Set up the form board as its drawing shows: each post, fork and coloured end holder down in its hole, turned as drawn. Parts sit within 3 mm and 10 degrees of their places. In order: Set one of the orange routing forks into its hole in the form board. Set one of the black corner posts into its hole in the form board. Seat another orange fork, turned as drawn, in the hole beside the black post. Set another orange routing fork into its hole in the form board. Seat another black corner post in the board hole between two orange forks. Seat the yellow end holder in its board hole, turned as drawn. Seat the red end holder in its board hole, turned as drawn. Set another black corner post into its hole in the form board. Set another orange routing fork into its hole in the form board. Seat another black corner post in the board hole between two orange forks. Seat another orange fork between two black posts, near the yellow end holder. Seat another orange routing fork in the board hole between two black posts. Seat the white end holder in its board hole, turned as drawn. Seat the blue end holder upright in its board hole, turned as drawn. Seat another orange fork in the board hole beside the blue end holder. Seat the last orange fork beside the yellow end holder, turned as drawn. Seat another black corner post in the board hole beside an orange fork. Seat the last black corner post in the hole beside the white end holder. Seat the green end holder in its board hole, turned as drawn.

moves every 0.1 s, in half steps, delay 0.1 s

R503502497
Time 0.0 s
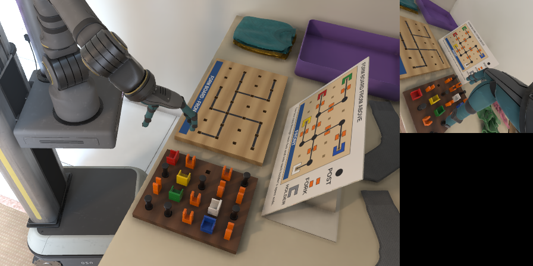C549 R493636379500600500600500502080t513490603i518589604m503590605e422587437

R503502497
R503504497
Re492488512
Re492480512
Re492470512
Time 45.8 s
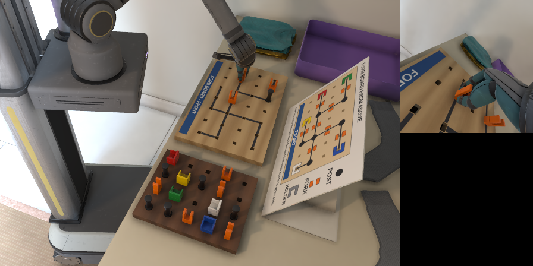C549 R549689484501600500543499590009t512528605i519549606m504551605e487590482

R500516497
R500516497
hold
R500508497t502511497i499492497
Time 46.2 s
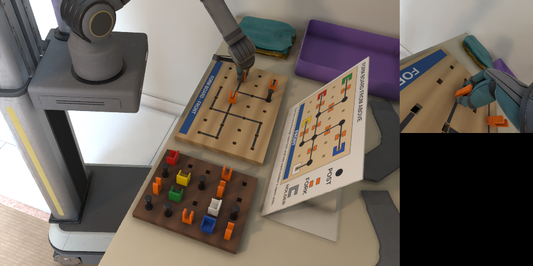C549 R549691484501600500543499590009t512528605i519549606m504551605e488592482

Rt501504499i500497499m500499499
Rt500499500i500501500m500501500
Rt500499500i500501500m500502500
Rt500498500i500502500m500502500
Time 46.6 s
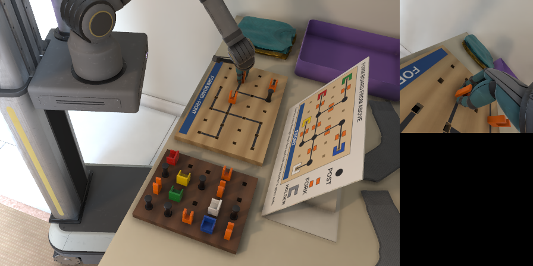C549 R549692484501600500543499590011t512527605i519550606m504552605e488592482

Rt500498500i500502500m500503500
Rt500494499i500507499m500505500
Rt500495500i499507499
hold
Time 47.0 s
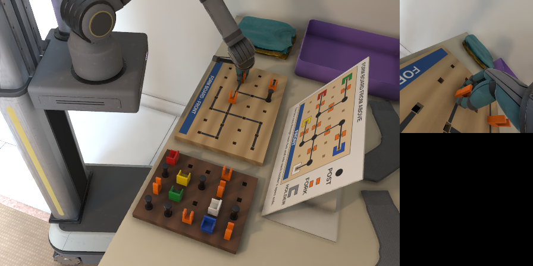C549 R549692484501600500543499590017t512524605i519552606m504555605e488592482

hold
Rt501500500
hold
Ri500499500
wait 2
R501474499
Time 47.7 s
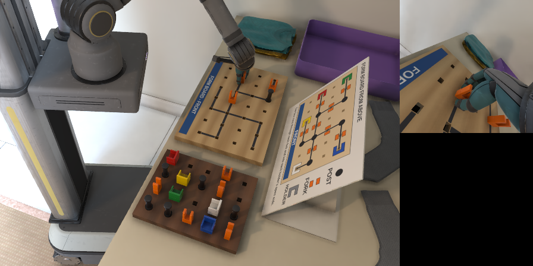C549 R549692484501600500543499590024t513521605i518557605m504558605e488592482

R498446496500502500500t500499500i500502500m500502500e473466508
R491416481500508500500e461442504
R477408460501514501500m500501500e453432500
R459428429501520501500
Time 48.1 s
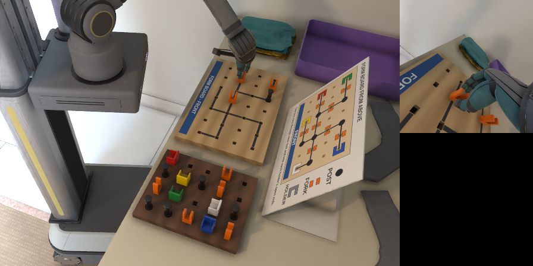C549 R548683483501600500545499589026t513520605i518559605m504559605e486588482

R445456403501522501500
R435484385499522501500
R430496378499522501500e492472479
R429502377499522501500
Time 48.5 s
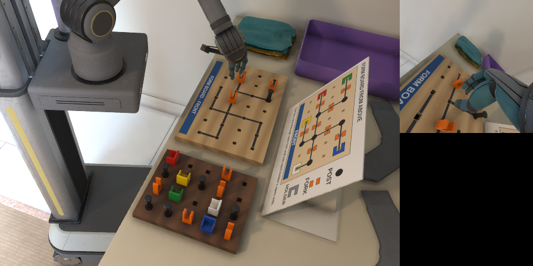C549 R539675468501600500555499583027t513520605i518559605m504559605e481577479

R429504377499522501500
R429504377501522501500
R429502377501520501500
R429502377500520503500e524500462
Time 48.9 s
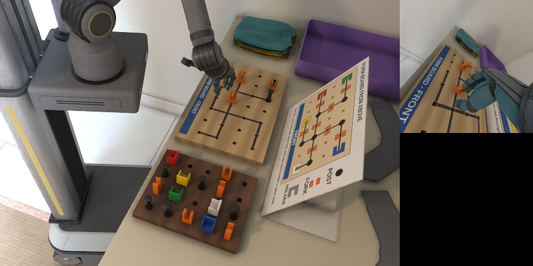C549 R527675448501600501566499576027t513520605i518559605m504559605e483575473

R429504377499520501500e528506461
R429504377499522501500e532512453
R429504377499522501500e535512442
R430504375499522501500e534516434
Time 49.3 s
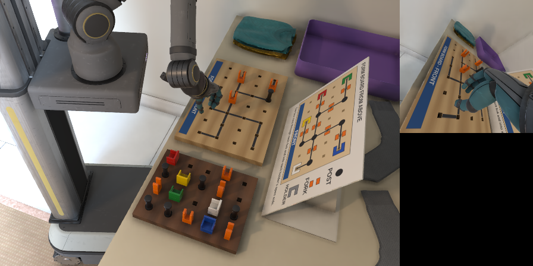C549 R515675428501600500574499567027t513520605i518559605m504559605e489576464

R432504377499522501500e533520427
R430504375500522500500e531524420
R430504378500522500500
R430506378500520500500
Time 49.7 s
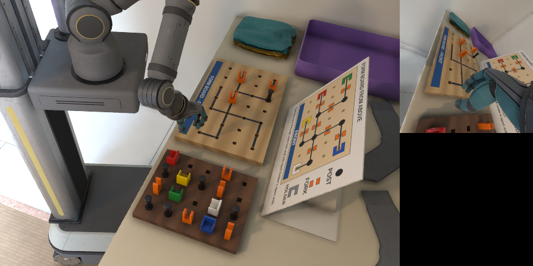C549 R504675408501600500582499557027t513520605i518559605m504559605e496580450

R433510384499522501500
R442514400500522503500
R455516423500520503500e502520445
R470518447499514501500e502518466
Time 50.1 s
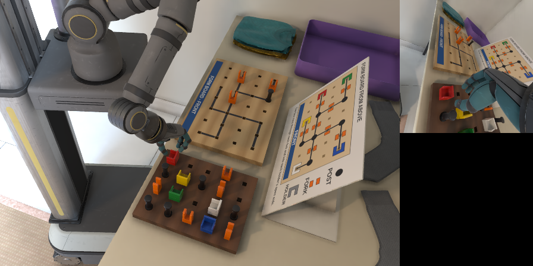C549 R493676390500600500588500547027t513520605i518559605m504559605e498585433

R482518464500508500500e504514481
R492514479
R497510489500502500500
hold
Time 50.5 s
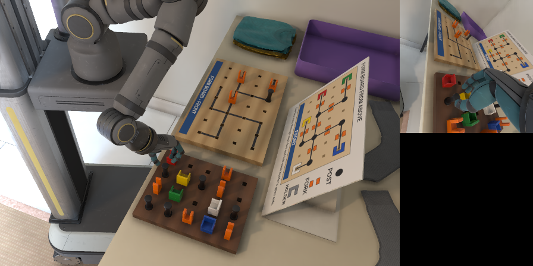C549 R489678385500600501591500542027t513520605i518559605m504559605e498588425

hold
hold
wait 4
R503520497
R500536497
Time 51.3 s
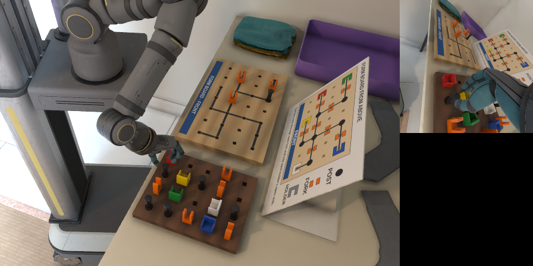C549 R489678385500600500591500542027t513520605i518559605m504559605e498589425

R500546497
R500542497t500504500i500498500m500497500
R501532499t500506500i500495500m500495500
R501524499
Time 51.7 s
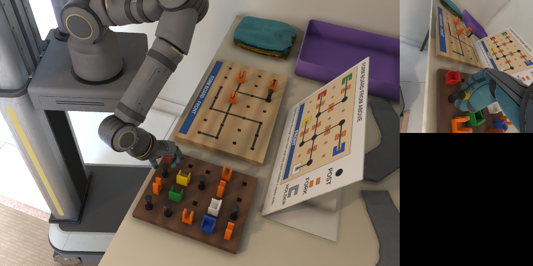C549 R489684385500600500591500542026t513520605i518559605m504559605e499592423

Rt500505500i500495500m500495500
Rt500505500i500495500m500495500
Ri500495500m500495500
Rt500505500i500495500m500495500
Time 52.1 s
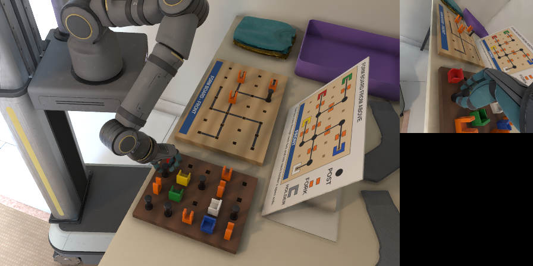C549 R489686385500600500591500542014t513527605i518553605m504553605e499593422

Rt500505500i500495500m500495500
Rt500500499i500499500m500495500
Rt500503499i500498499m500499499
R500500497t500507498i500496499m500499499
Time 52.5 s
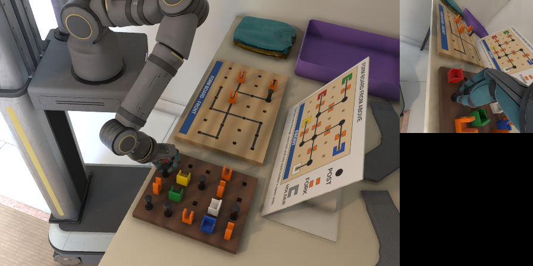C549 R489686385500600500591500542007t513529605i518550606m504548606e499593422

R500482497t501510497i499495498
R501456499t500508498e498466534
R506424505m500498499e494446554
R513406518e487432575
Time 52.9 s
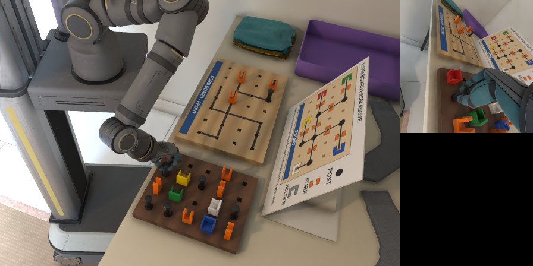C549 R489684385500600500591500542006t513530604i518550605m504548605e499591423

R533418547e483428601
R551444577t501507498e478434624
R566474602t501508498i500494499e473444638
R575490613t501509497i500494498m500497499e464454641
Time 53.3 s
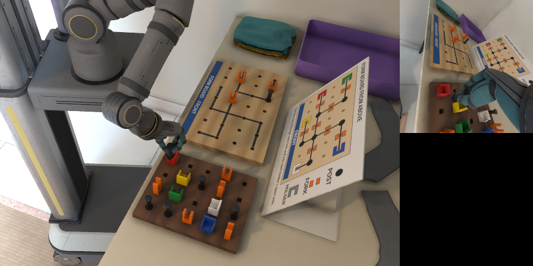C549 R493670391500600500591500542006t512530605i517550605m503548605e497582436

R575500616e454460638
R575502616e444464631
R575502616e434468621
R575502616e428472610
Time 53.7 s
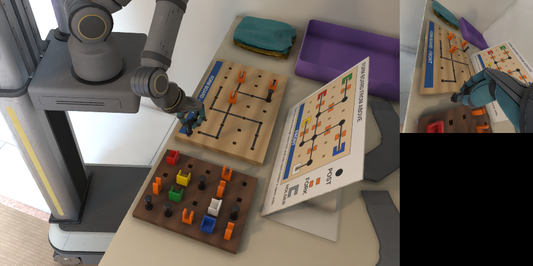C549 R506668410500600500591501542006t512530604i518550605m503548605e491575456

R575504616e425478599
R575504616e424482588
R575504616
R577502617
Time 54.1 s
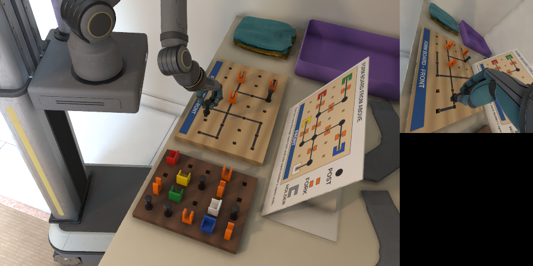C549 R518668430499600500591501542006t512530604i518550605m503548605e481572472

R575502619
R577502617
R577504617
R574508615e469518542
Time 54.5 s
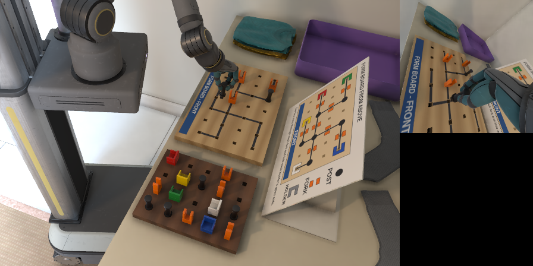C549 R531668449499600500591501542006t512530604i518550605m503548605e472571480

R568528604e486534544
R556548587e503548544
R536562555
R518560528
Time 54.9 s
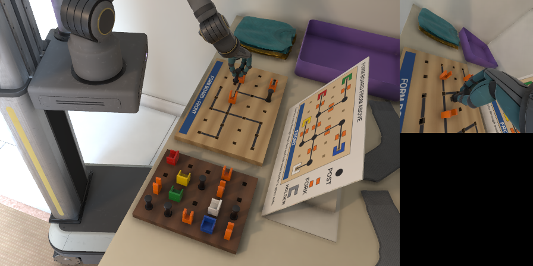C549 R542671467499600500591501542006t512530604i518550605m503548605e471575486

R506550505
R501536499
R501522496
hold
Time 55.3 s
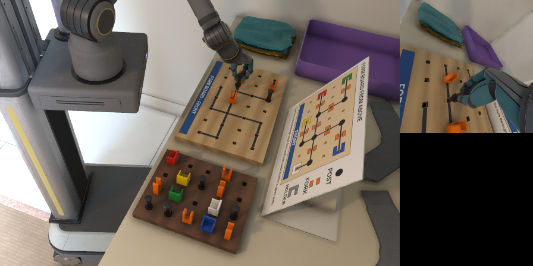C549 R544680471500600500591500542006t512530604i518550605m503548605e474582489

hold
hold
hold
R500508497501500499500
R499512499
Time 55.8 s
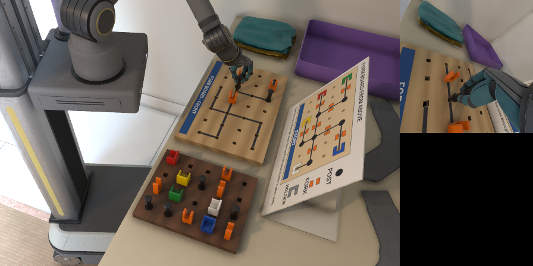C549 R544681471500600500591500542006t512530604i518550605m503548605e475583489

R499516499
R500516497501500499500
R500514497
R500514497
